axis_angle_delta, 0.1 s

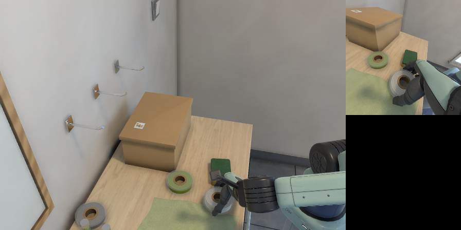R 366 -119 896, 31 -26 -91, -68 -73 -2, 83, tips 15 -1 124, 21 96 125, 4 96 125, -12 93 121, -27 89 109. Camera 763 318 1658, -39 -69 -61, -86 50 -1

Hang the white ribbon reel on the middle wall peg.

position: 0.8 -1.1 3.2; rotation: 0.31 -0.90 0.29 7.7; gripper: 6.8; thumb: 0.1 2.0 0.0; index: -0.1 -1.2 0.1; middle: 0.0 -0.5 0.0; ring: 0.0 -0.1 0.0; little: 0.0 0.3 -0.1
